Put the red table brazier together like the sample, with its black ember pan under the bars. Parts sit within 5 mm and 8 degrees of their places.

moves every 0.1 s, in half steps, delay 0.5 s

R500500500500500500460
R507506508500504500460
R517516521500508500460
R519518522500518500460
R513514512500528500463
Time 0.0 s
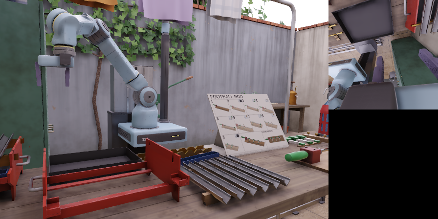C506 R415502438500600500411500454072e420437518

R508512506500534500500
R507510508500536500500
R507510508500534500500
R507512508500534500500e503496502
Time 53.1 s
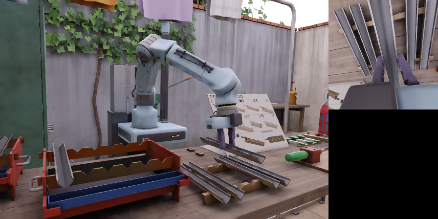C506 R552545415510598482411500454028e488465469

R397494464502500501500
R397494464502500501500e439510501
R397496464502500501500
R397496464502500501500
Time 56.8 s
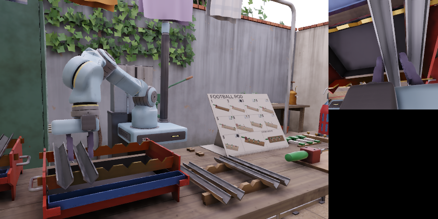C506 R454545382508599487412501453033e438479468

R604498532508500503500e546484495
R603500530505500504500e549486495
R604500532505500504500e552488494
R604502532506500502500
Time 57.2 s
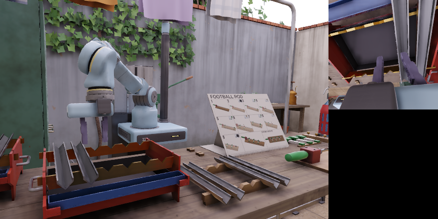C506 R464536385508599487412501453036e443471470

R604502532506500502500
R603504530505500504500
R603506530505500504500
R598518530506502502500e563514490
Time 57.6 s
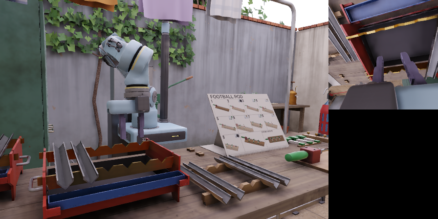C506 R487535392505600492412500453036e453466470

R598532530508500503500e564528486
R586550525505500504500e558536484
R573570520
R552586514
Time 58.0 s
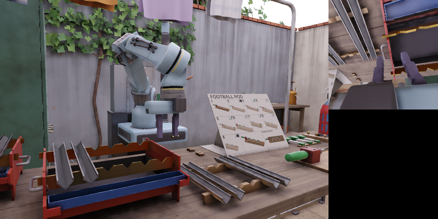C506 R510535399502600496412500453036e466464468

R530592507
R512572504
R503532502
hold
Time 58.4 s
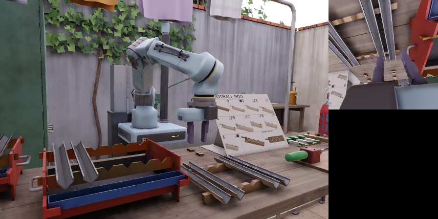C506 R531542405500600500411500454036e480469465

hold
hold
R500518497
R500536497501500498500
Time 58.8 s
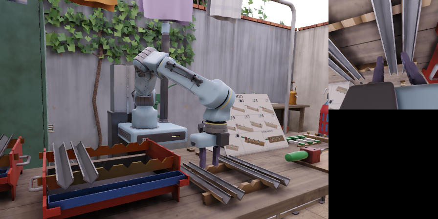C506 R539560407499600500411500454036e486479462

R497538498
R494526498
R496514499e495514494
R498506499
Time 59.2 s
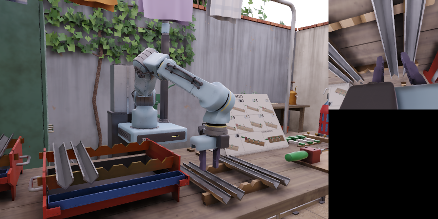C506 R539561407500600500411500454036e486479462

hold
hold
R500500500500500500464
hold
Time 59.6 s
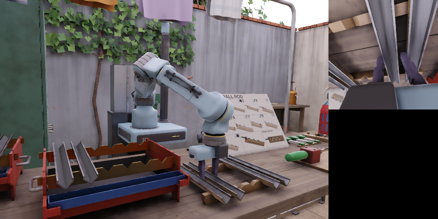C506 R538568407500600501411501454036e486483460

hold
hold
hold
hold
R500490500
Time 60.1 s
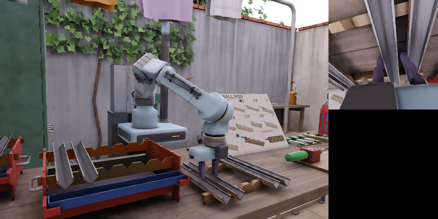C506 R538568407500600500411500454035e485484460

R500474500
R498452499
R497434498
R487422498
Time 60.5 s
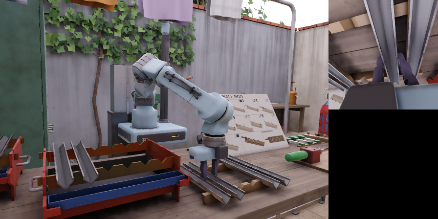C506 R538568407500600500411500454028e485484460

R475414493
R456414489e471456515
R438426483e459466511
R421444478502500501500
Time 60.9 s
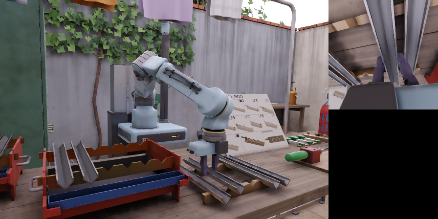C506 R538563407500600500411501454028e485481461

R414464477503500502500
R407478474
R405490476502500501500
R402498473503500502500
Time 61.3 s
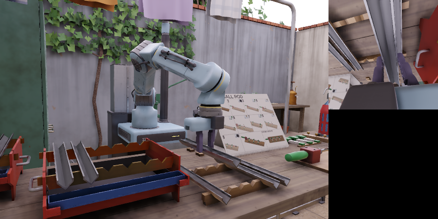C506 R532545405500600500411500454028e481471465

R402500473e454514498
R407502474502498501500
R404502474502500501500
R404502474502500501500
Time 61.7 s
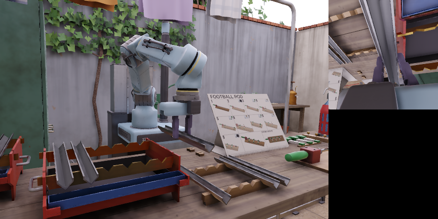C506 R514536400499600502411500454028e471466467

R404504474503500502500
R408508475
R421514478
R442514484
